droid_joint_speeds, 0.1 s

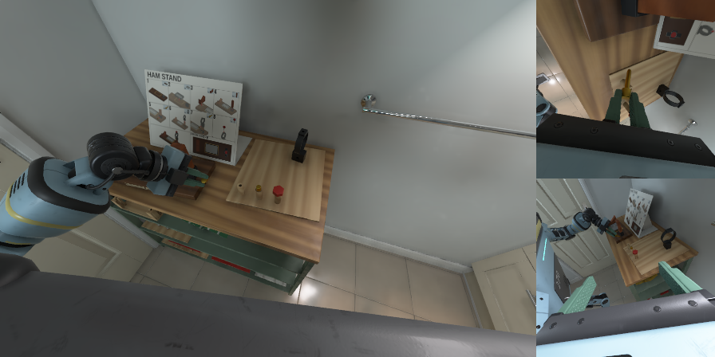R joints 33 57 43 130 -56 91 -14, 328 -319 370, 36 82 -45, 90 -43 -6, 110. L joints 54 56 -28 124 -112 72 106, 485 235 131, 43 -44 -79, 72 -37 59, 15. Torso joints 425. Base. Camera 180 8 529, 64 7 -77, 11 -99 0

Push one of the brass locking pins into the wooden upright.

[0.00, 0.00, 0.00, 0.00, 0.00, 0.00, 0.00, 0.00, -0.44, 0.62, 0.00, 0.31, -0.61, -0.60, -1.23, 1.00, 0.000, 0.000, 0.000, 0.00]
